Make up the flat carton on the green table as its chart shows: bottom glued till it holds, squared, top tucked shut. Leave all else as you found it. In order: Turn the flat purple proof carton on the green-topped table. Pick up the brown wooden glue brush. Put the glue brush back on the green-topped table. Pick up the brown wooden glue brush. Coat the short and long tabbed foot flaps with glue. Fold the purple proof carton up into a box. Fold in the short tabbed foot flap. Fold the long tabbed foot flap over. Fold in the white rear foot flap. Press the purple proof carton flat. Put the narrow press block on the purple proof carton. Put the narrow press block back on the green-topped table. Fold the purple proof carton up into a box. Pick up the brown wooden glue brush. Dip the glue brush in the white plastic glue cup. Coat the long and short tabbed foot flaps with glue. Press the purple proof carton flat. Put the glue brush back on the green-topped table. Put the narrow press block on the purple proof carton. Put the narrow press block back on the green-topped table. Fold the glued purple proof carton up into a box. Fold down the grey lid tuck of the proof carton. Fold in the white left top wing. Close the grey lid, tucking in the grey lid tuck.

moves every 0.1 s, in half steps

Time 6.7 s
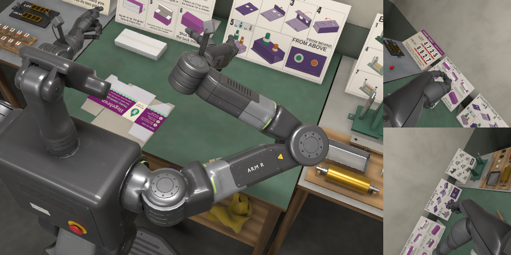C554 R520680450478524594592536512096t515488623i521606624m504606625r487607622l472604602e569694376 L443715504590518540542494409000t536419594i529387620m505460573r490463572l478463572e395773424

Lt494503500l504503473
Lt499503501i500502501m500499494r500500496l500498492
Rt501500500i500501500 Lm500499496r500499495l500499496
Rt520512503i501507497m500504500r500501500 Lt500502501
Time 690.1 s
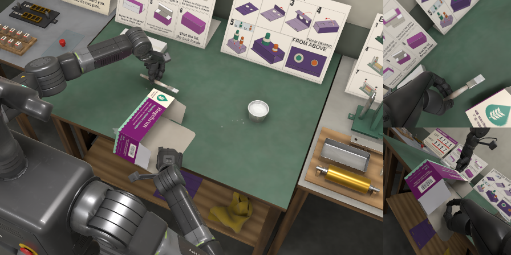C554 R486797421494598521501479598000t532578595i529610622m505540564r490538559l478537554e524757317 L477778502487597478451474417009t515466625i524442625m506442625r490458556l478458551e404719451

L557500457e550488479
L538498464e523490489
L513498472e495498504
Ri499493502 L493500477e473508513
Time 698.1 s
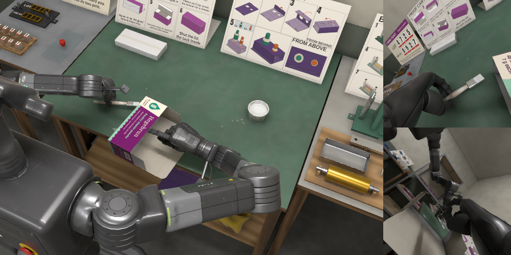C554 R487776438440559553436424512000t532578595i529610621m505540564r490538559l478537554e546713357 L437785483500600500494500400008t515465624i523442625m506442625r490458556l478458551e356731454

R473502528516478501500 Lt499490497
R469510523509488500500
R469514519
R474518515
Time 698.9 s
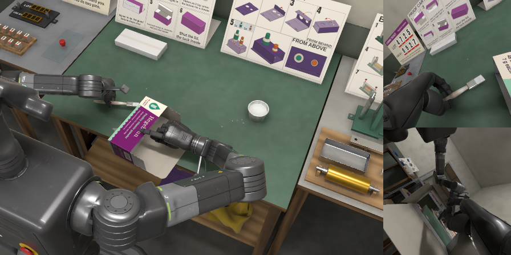C554 R481782443435556552436423502000t532578595i529610621m505540564r490538559l478537554e540720368 L437785483500600500494500400008t514465624i523442625m506442625r490458556l478458551e356731454

R499510498
R499508498
R499506498500500500500
Ri500496502
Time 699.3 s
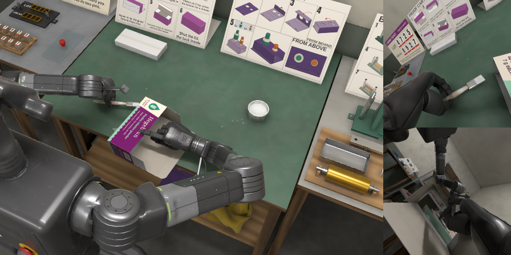C554 R481783443435555552436423502000t532578595i529614620m505540564r490538559l478537554e540721368 L437785482500600500494500400008t514465624i523442625m506442625r490458556l478458551e356731454

Ri500495502
Ri500493503
hold
Ri500492503
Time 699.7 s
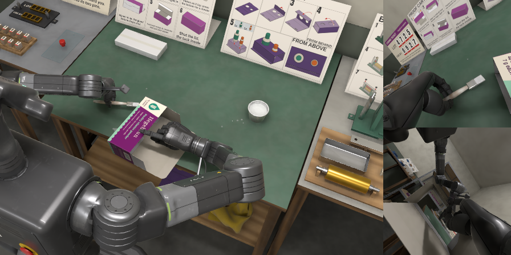C554 R481783443435555552437423502000t532578595i529613620m505540564r490538559l478537554e539721368 L437785483500600500494500400008t514465624i523442625m506442625r490458556l478458551e356731454

hold
Ri500492503
Ri500491503
Ri501490503
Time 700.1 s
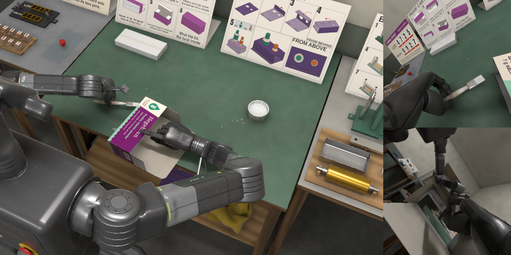C554 R481783443434555552437423502000t532578595i528613620m505540564r490538559l478537554e539721368 L437785483500600500494500400008t514465624i523442625m506442625r490458556l478458551e356731454

hold
Ri501490503 Lt501490497
Ri500490504
Ri500489504
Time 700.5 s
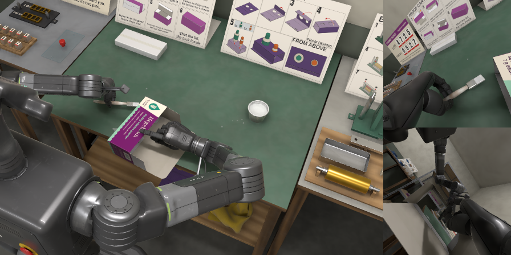C554 R481783443434555552437422502000t532578595i529612621m505540564r490538559l478537554e539721368 L437785483500600500494500400008t514465624i523442625m506442625r490458556l478458551e356731454

hold
hold
Ri500488503
hold
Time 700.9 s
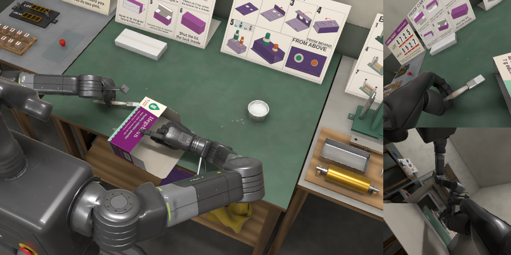C554 R481783443434555552437422502000t532578595i529611621m505540564r490538559l478537554e539721368 L437785483500600500494500400008t514465624i523442625m506442625r490458556l478458551e356731454

hold
Ri500488504
hold
hold
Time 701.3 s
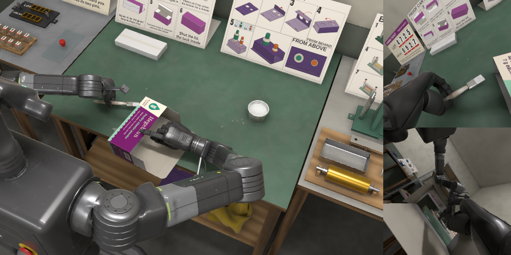C554 R481783443434555552437422502000t532578595i529611621m505540564r490538559l478537554e539721368 L437785483500600500494500400008t514465624i523442625m506442625r490458556l478458551e356731454

hold
Ri500487504
hold
hold
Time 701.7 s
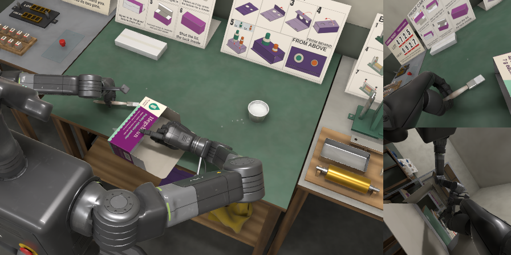C554 R481783443434555552437422502000t532578595i529611621m505540564r490538559l478537554e539721368 L437785483500600500494500400008t514465624i523442625m506442625r490458556l478458551e356731454

hold
hold
hold
Ri499487504
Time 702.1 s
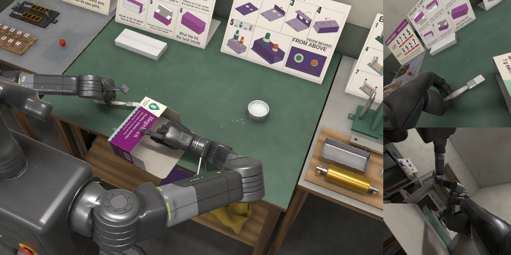C554 R481783443434555552437422502000t532578595i529611621m505540564r490538559l478537554e539721368 L437785483500600500494500400008t514465624i523442625m506442625r490458556l478458551e356731454

hold
hold
Ri500486504
hold
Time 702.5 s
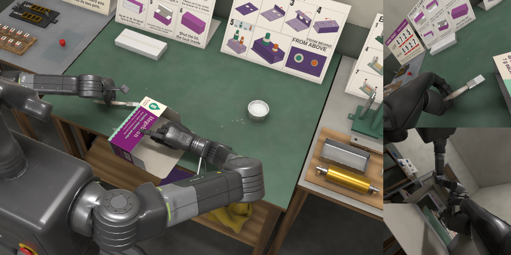C554 R481783443434555552437422502000t532578595i528610621m505540564r490538559l478537554e539721368 L437785483500600500494500400008t514465624i523442625m506442625r490458556l478458551e356731454

hold
hold
Ri501486504
hold
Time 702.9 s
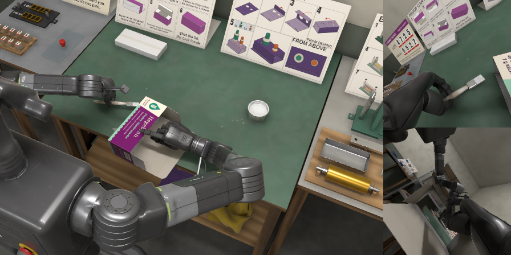C554 R481783443434555552437422502000t532578595i528610621m505540564r490538559l478537554e539721368 L437785483500600500494500400008t514465624i523442625m506442625r490458556l478458551e356731454

L513500490
L535502472e537506503
L552504464e552508502
L553500471
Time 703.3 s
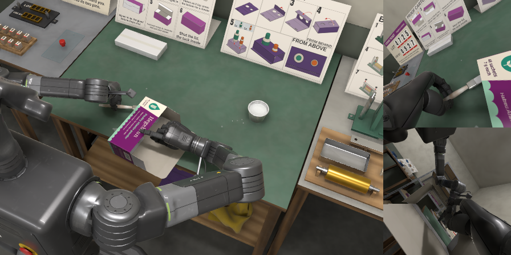C554 R481783443434555552437422502000t532578595i529610621m505540564r490538559l478537554e539721368 L444786478500600500494500400008t514465624i523442625m506442625r490458556l478458551e361732454

L545498479
L542498482
L534496488
L522496496
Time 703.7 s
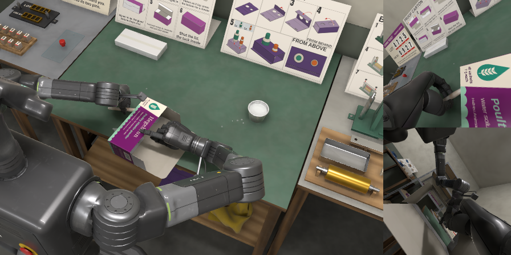C554 R481783443434555552437422502000t532578595i529610621m505540564r490538559l478537554e539721368 L451785475500600500494500400008t514465624i523442625m506442625r490458556l478458551e370733454

L509496505
L503498507
L502498508
L503498507
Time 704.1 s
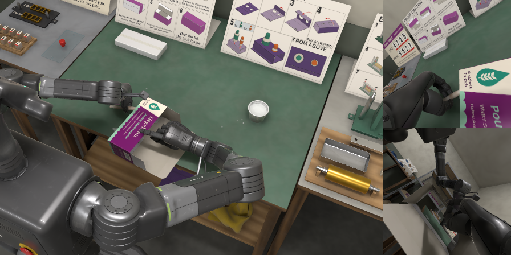C554 R481783443434555552437422502000t532578595i529610621m505540564r490538559l478537554e539721368 L452785477500600500494500400008t514465624i523442625m506442625r490458556l478458551e371733454

L503496505
L497496504
L495498503
L493498503t503490497
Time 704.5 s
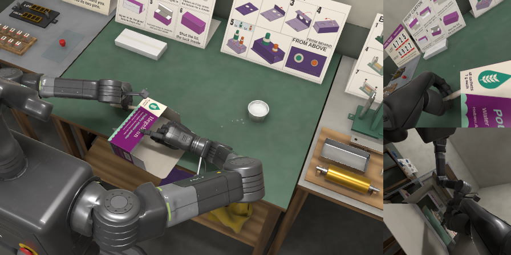C554 R481783443434555552437422502000t532578595i529610621m505540564r490538559l478537554e539721368 L452785478500600500494500400008t514466624i523443625m506442625r490458556l478458551e371733454

Ri500486503 L493498503
L493498503
L494498501
L496498500
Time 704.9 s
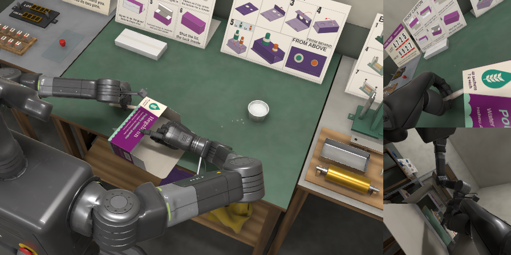C554 R480783443434555552437422502000t532578595i529610621m505540564r490538559l478537554e539721368 L451785478500600500494500400009t514466624i523443625m506442625r490458556l478458551e370733454

Ri500486504
hold
hold
L498500501
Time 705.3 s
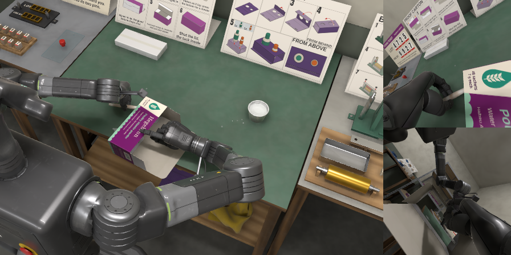C554 R481783443434555552437422502000t532578595i529610621m505540564r490538559l478537554e539721368 L451785478500600500494500400009t514466624i523443625m506442625r490458556l478458551e370733454

L496500502
L495502503
L494500501
L494500501
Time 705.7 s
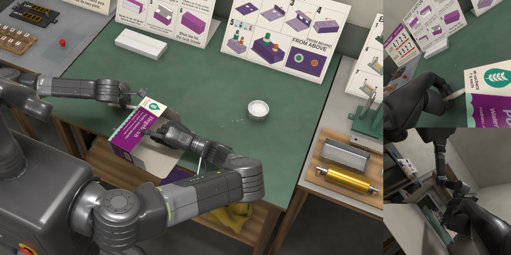C554 R481783443434555552437422502000t532578595i529610621m505540564r490538559l478537554e539721368 L450785479500600500494500400009t514466624i523443625m506442625r490458556l478458551e369733454

L493498503
L493498503
L493498503
Ri500486505 L493498503
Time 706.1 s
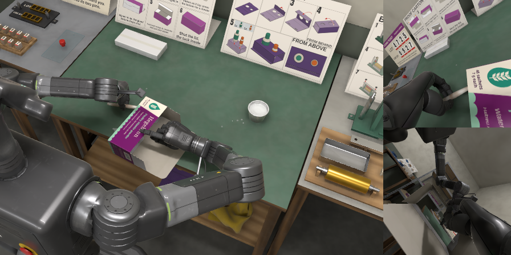C554 R481783443434555552437422502000t532578595i529610621m505540564r490538559l478537554e539721368 L449786480500600500494500400009t514466624i523443625m506442625r490458556l478458551e368733454

L493498503
L493498503
Ri500487504
L495498503
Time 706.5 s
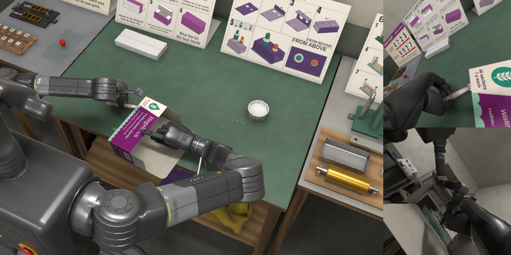C554 R481783443434554552437422502000t532578595i529610622m505540564r490538559l478537554e539721368 L448786480500600500494500400009t514466624i523443625m506442625r490458556l478458551e367733454

Ri500488504 L495498503
L493498503
Ri500488503 L492498502
Ri500487503 L492498502
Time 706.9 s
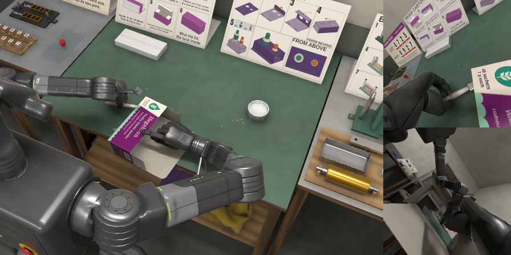C554 R481783443434555552437422502000t532578595i529610622m505540564r490538559l478537554e539721368 L447786481500600500494500400009t514466624i523443625m506442625r490458556l478458551e366733454

L493498503
Ri500486503 L493498503
L493498503
L495500498e495494503
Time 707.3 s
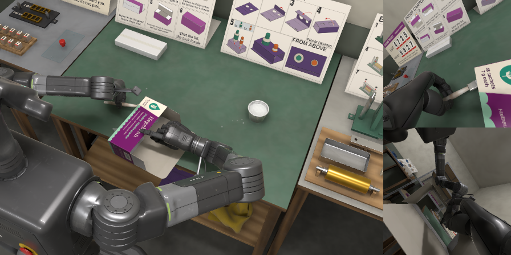C554 R480783443434555552437422502000t532578595i529610621m505540564r490538559l478537554e539721368 L446786482500600500494500400009t514466624i523443625m506442625r490458556l478458551e365733454

L495500494
L495500489
L494500487
L497500488
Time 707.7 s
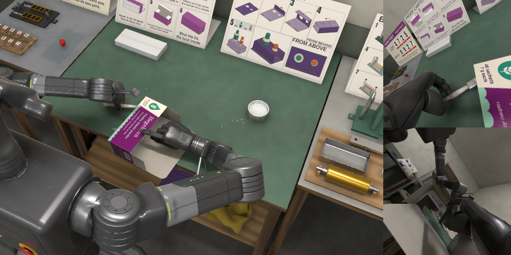C554 R480783443434555552437422502000t532578595i529610621m505540564r490538559l478537554e539721368 L445786480500600500494500400009t515466624i523442625m506442625r490458556l478458551e364732454

L495500489
L486500493
L476502496
Ri500486504 L470502501
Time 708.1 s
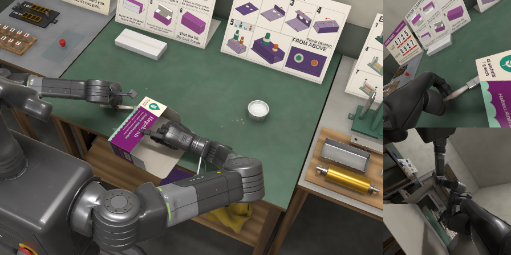C554 R480783443434555552437422502000t532578595i529610621m505540564r490538559l478537554e539721368 L442786479500600500494500400009t515466624i523442625m506442625r490458556l478458551e362733454

L471504500
L480502500
hold
hold
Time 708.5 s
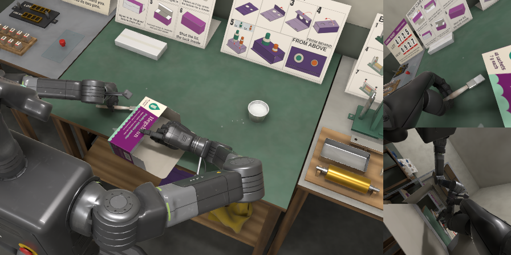C554 R480783443434555552437422502000t532578595i529610621m505540564r490538559l478537554e539721368 L439787479500600500494500400009t515466624i523442625m506442625r490458556l478458551e358733453

hold
hold
L515502495
L531506490
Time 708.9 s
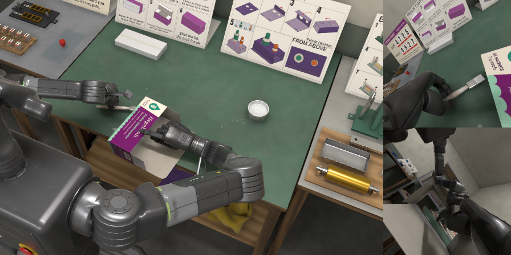C554 R480783443434555552437422502000t532578595i529610621m505540564r490538559l478537554e539721368 L441787479500600500494500400009t515466624i523442625m506442625r490458556l478458551e359733453

L542508487
R502506499 L542508487
Ri500487505 L542506487e544504499
L539506488e540502501
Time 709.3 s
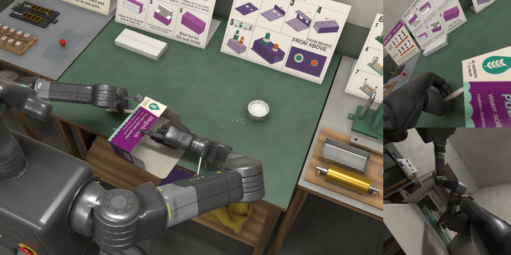C554 R481783443434555552437422502000t532578595i529610622m505540564r490538559l478537554e539721368 L449789476500600500494500400009t515466624i523442625m506442625r490458556l478458551e367735453

L527502496
Ri499485504 L512500503
Ri499484504 L504496509
L502496510
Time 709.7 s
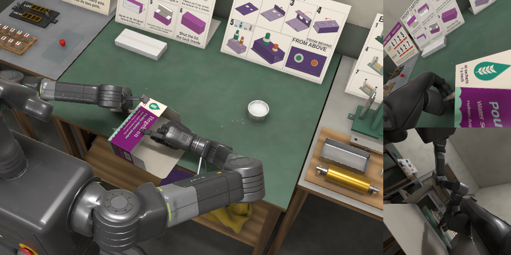C554 R481782443434554552437422502000t532578595i528609622m505540564r490538559l478537554e539721368 L452790477500600500494500400009t515466624i523442625m506442625r490458556l478458551e371735453

Ri500486503 L504496509t501489497i500504499
Ri501488503 L503496507
L501496506
L495498504
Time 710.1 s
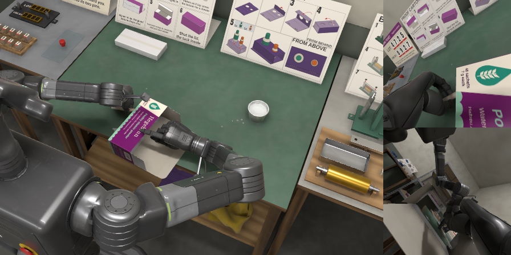C554 R481782443434554552437422502000t532578595i528609622m505540564r490538559l478537554e539721368 L453789478500600500494500400009t514466624i524443625m506442625r490458556l478458551e372735453

L491498504
Ri501488503 L491498504m500506497
L491498504
L493498503
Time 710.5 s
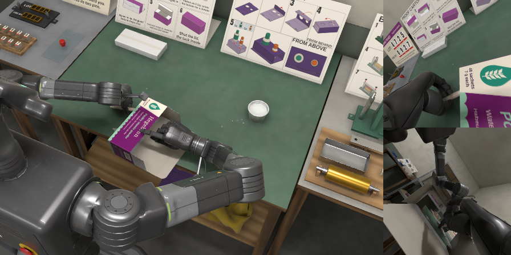C554 R481783443434555552437422502000t532578595i529610621m505540564r490538559l478537554e539721368 L451789479500600500494500400009t514466624i524443625m506442625r490458556l478458551e370734453

L493498503
L493498503
L492498502
L492498502
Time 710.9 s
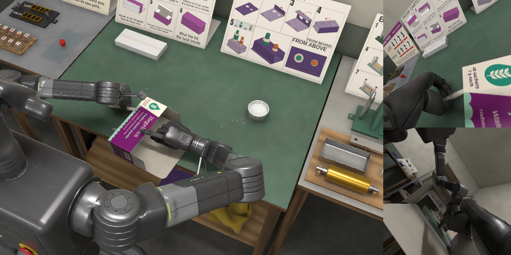C554 R481783443434555552437422502000t532578595i529610621m505540564r490538559l478537554e539721368 L450789480500600500494500400009t514466624i524443625m506442625r490458556l478458551e369734454

L493498503
L491498504
L491498504
L493498503
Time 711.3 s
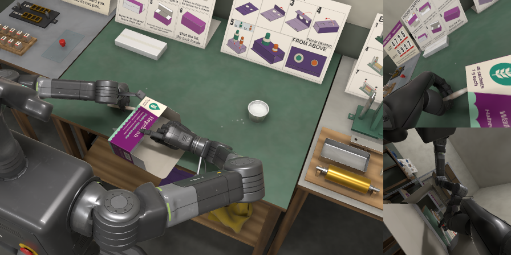C554 R481783443434555552437422502000t532578595i529610621m505540564r490538559l478537554e539721368 L449789481500600500494500400009t514466624i524443625m506442625r490458556l478458551e368734454

L493498503t503489497
L493498503
Ri501488503 L492498502
L492498502
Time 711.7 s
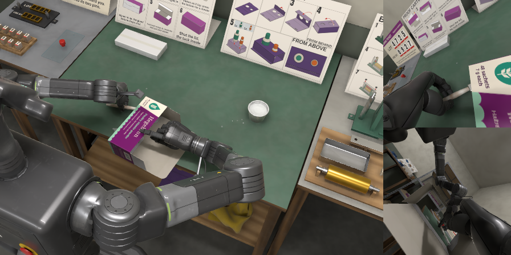C554 R481783443434555552437422502000t532578595i529610621m505540564r490538559l478537554e539721368 L448789481500600500494500400009t515466625i524443625m506442625r490458556l478458551e367734454

L493500503
L493498503
L493498503
L492498502
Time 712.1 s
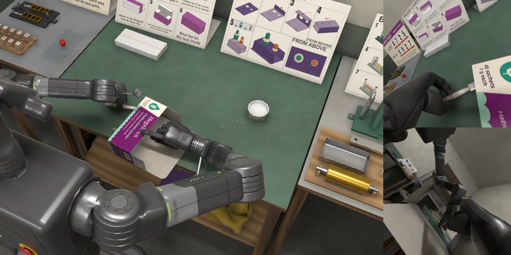C554 R481783443434555552437422502000t532578595i529610621m505540564r490538559l478537554e539721368 L446789482500600500494500400009t515466625i524443625m506442625r490458556l478458551e366734454

Ri500488504 L491500495
L492500488
L494500483
L498500481
